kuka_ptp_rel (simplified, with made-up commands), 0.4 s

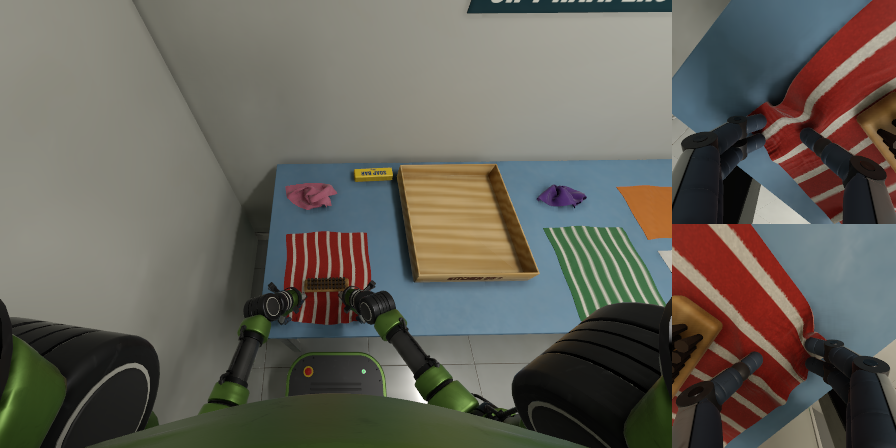R joints -30 -19 91 19 -35 150, 320 -61 17, -1 -1 -100, -67 -74 2, 44, tips 0 -32 145, 12 30 146, -12 30 146. L joints -8 -24 94 34 -43 122, 316 147 16, -1 2 -100, 70 -72 -2, 35, tips 0 26 144, 12 -27 145, -12 -27 146. Torso joints 810. Base. Head 0 60. Camera 96 0 999, 50 0 -87, 0 -100 0

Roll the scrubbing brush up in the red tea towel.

R: PTP_REL {A1 -0.11, A2 0.33, A3 -0.19, A4 -0.17, A5 -0.10, A6 0.25}
R: GRIP(32.2)
R: SET_thumb({thumb_x 0.0, thumb_y 12.4, thumb_z -2.3})
R: SET_index({index_x 0.0, index_y -10.2, index_z -1.9})
R: SET_middle({middle_x 0.0, middle_y -10.3, middle_z -1.9})
L: PTP_REL {A1 -0.44, A2 0.23, A3 -0.13, A4 -0.28, A5 0.14, A6 0.59}
L: GRIP(48.8)
L: SET_thumb({thumb_x 0.0, thumb_y 1.9, thumb_z 0.5})
L: SET_index({index_x 0.0, index_y -1.7, index_z 0.9})
L: SET_middle({middle_x 0.0, middle_y -1.6, middle_z 0.8})
